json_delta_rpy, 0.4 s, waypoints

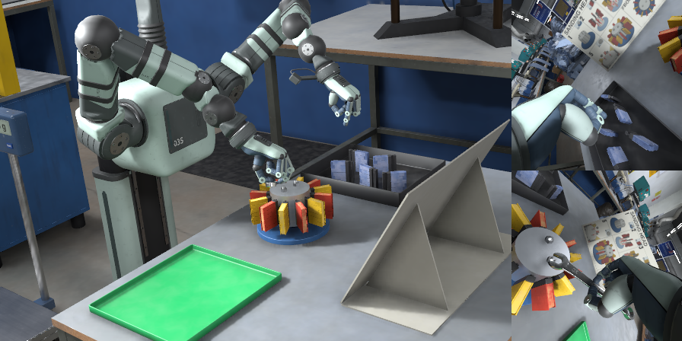R 484 -103 151, 14 -8 -99, 88 47 9, 3, tips 15 28 90, 15 49 93, 5 38 53, -8 36 47. L 446 247 179, 0 1 -100, -100 3 0, 0, tips 18 -37 68, 15 -40 104, 5 -37 63, -8 -33 56. Base. Camera 1416 -1276 784, -60 71 -37, 79 61 -9

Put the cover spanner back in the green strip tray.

{"right": {"position": {"x": -35.5, "y": -77.1, "z": 10.0}, "rotation": {"roll": 0.6, "pitch": 0.9, "yaw": 42.7}, "grip": 0.00, "thumb": {"thumb_x": 1.1, "thumb_y": 7.8, "thumb_z": -3.9}, "index": {"index_x": 1.1, "index_y": -6.7, "index_z": -3.4}, "middle": {"middle_x": 0.0, "middle_y": 0.0, "middle_z": -0.1}, "ring": {"ring_x": 0.0, "ring_y": 0.0, "ring_z": -0.3}}, "left": {"position": {"x": -0.1, "y": -2.9, "z": 0.7}, "rotation": {"roll": 0.1, "pitch": 0.0, "yaw": 0.0}, "thumb": {"thumb_x": 0.0, "thumb_y": -0.1, "thumb_z": 0.0}, "index": {"index_x": -0.1, "index_y": 0.1, "index_z": 0.6}, "middle": {"middle_x": -0.4, "middle_y": 0.8, "middle_z": 0.8}, "ring": {"ring_x": 0.0, "ring_y": 0.0, "ring_z": -0.1}}}
